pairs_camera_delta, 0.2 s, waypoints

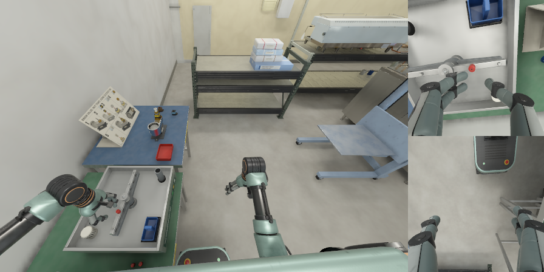R 191 274 709, 0 68 74, -100 5 -5, 126, tips 0 -75 146, 12 74 147, -12 74 147. L -401 312 584, 0 66 75, -19 73 -65, 30, tips 0 24 145, 12 -22 146, -12 -23 147. Base. Camera 1661, 0 -68 -74

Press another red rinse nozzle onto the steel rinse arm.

R: position x=+0 y=+0 z=+0 | L: position x=-9 y=-5 z=-7 rotation rx=-0.8 ry=+4.5 rz=+4.8 thumb thumb_x=+0 thumb_y=+0 thumb_z=+0 index index_x=+0 index_y=+0 index_z=+0 middle middle_x=+0 middle_y=+0 middle_z=+0 | base forward=+0 left=+0 turn_left=+0.0
